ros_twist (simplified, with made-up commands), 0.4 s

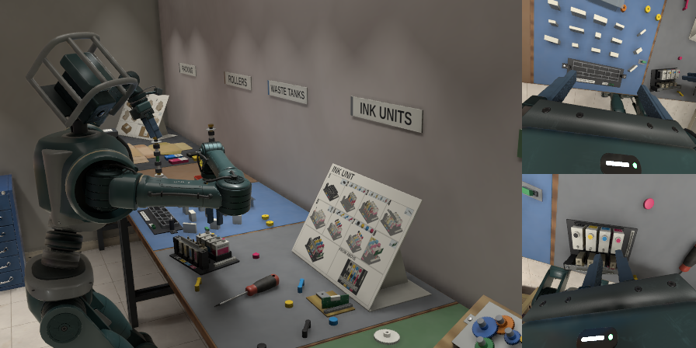R 378 -56 124, -2 0 -100, 57 -82 -1, 24. L 316 387 319, 33 -16 -93, -2 -99 16, 110. Base. Camera -112 -1585 703, 38 89 -27, 92 -40 -4

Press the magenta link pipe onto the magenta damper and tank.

right_twist: {linear: {x: 0.161, y: -0.131, z: -0.016}, angular: {x: 0.01, y: -0.02, z: 1.33}}
right_gripper: {position: 0.024}
left_twist: {linear: {x: 0.000, y: 0.000, z: 0.000}, angular: {x: 0.00, y: 0.00, z: 0.00}}
left_gripper: {position: 0.110}
cmd_vel: {linear: {x: 0.000, y: 0.000}, angular: {z: 0.000}}
